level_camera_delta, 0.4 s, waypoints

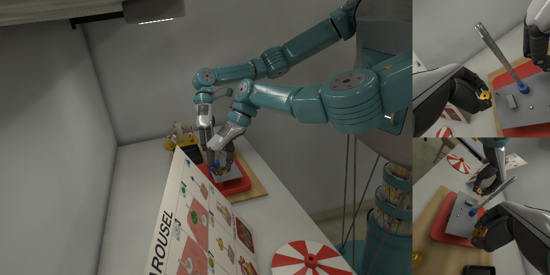R -44 431 826, 0 100 0, -19 0 -98, 19, tips 15 30 124, 24 64 125, 7 65 125. L -8 431 675, 0 100 1, 86 0 52, 17, tips 15 -30 125, 24 -62 126, 6 -62 125. Base. Camera 1338, -6 44 90, 99 13 0

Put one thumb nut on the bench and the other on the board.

R510510550500534500484t501510498i499496499m500495498 L550530450500534500485t502486496i498511497m500504498 B500500500
